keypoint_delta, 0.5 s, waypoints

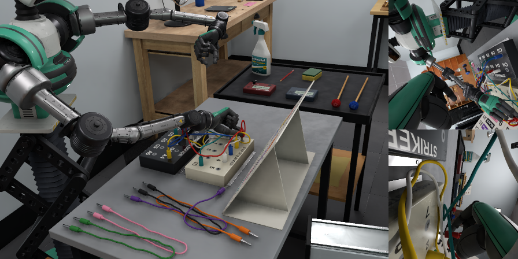R 111 674 1255, 83 55 -7, 14 -9 99, 0, tips 9 37 123, 16 58 124, 7 45 63, -11 43 56, -22 42 51. L 25 475 1451, 24 43 -87, 96 1 27, 8, tips 15 -30 124, 15 -63 125, 6 -43 74, -10 -40 66, -22 -39 59. Base. Camera 1550, -3 46 89, 100 7 0

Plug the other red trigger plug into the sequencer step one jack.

R500521499498502498498502498t510533483i506467481m500500500r500500500l501499500 L501501500505500501496499499t500500500i500500501m500500500r500500499l501499499 B500500500
